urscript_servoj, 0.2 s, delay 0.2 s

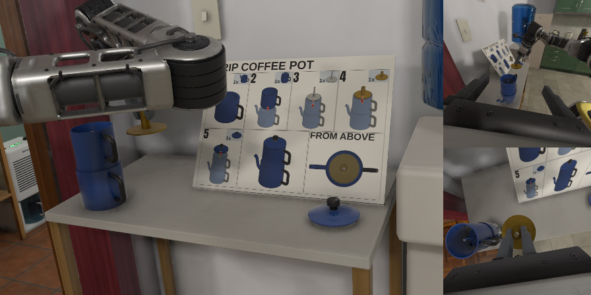R joints 81 71 -65 127 -104 95 64, 415 -289 212, 40 -7 -91, -18 -98 0, 17. L joints 43 33 -13 117 -74 76 -36, 394 66 331, 6 -97 -24, -99 -1 -17, 110. Torso joints 418. Camera -447 -728 418, 91 30 -30, 28 -95 -11
servoj([1.4223, 1.2324, -1.1293, 2.2244, -1.8102, 1.6632, 1.1100]) # right
rq_move(217) # right
servoj([0.7470, 0.5788, -0.2306, 2.0471, -1.2886, 1.3237, -0.6287]) # left
rq_move(0) # left
set_torso([0.418])

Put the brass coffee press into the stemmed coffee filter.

servoj([1.5356, 0.9259, -1.1593, 2.1359, -1.7791, 1.7490, 1.1423]) # right
rq_move(254) # right
servoj([0.7508, 0.5787, -0.2300, 2.0463, -1.2872, 1.3250, -0.6263]) # left
set_torso([0.417])
